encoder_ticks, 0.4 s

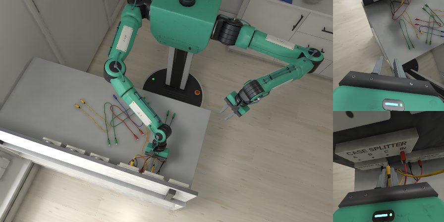R joints 87 -1 -105 60 55 -60 76, 799 83 168, 64 1 -77, 1 -100 0, 12. L joints 122 82 -111 127 101 -72 10, 475 343 323, 27 -29 -92, -57 -82 9, 31. Torso joints 723. Base. Camera 1031 149 1468, -39 -7 -92, -30 95 6
3041,2039,858,2736,2671,1361,2917,12,3438,2983,780,3490,3193,1226,2164,31,723,0,0,2048

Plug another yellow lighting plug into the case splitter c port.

3042,2043,853,2737,2646,1372,2932,0,3438,2983,780,3490,3193,1226,2164,31,723,0,0,2048
